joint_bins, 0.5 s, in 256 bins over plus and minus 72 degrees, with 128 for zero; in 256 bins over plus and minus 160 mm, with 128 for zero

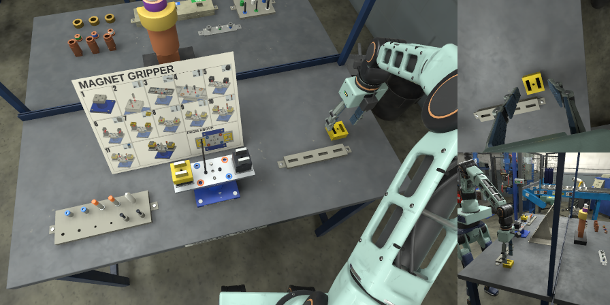R joints 33 53 21 78 -22 53 -22, 587 -205 66, 0 0 -100, 26 -96 0, 72. Torso joints 430. Base. Camera 87 145 824, 46 1 -89, 1 -100 0

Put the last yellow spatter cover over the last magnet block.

128 134 129 128 124 124 130 134 128 128 128 128
